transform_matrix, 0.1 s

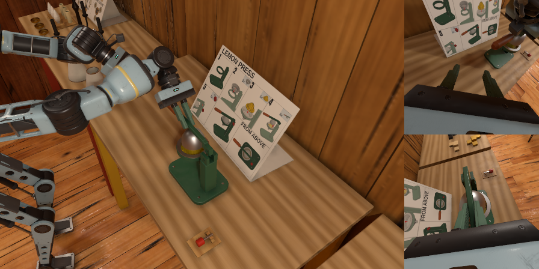R 711 -332 215, 20 -69 -69, -96 -28 0, 14. L 604 -87 227, 66 -38 -65, -49 -87 1, 54. Base. Camera 537 -1047 927, 20 66 -72, 95 -30 0
right matrix: 0.200 -0.959 0.203 0.711 -0.661 -0.284 -0.694 -0.332 0.723 0.005 -0.691 0.215; gripper: 0.014
left matrix: 0.570 -0.487 0.662 0.604 -0.309 -0.874 -0.376 -0.087 0.762 0.010 -0.648 0.227; gripper: 0.054
base: 0.000 0.000 0.000

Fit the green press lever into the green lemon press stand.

right matrix: 0.199 -0.959 0.203 0.710 -0.659 -0.284 -0.696 -0.331 0.725 0.004 -0.688 0.210; gripper: 0.000
left matrix: 0.569 -0.487 0.663 0.603 -0.308 -0.873 -0.377 -0.087 0.763 0.010 -0.647 0.227
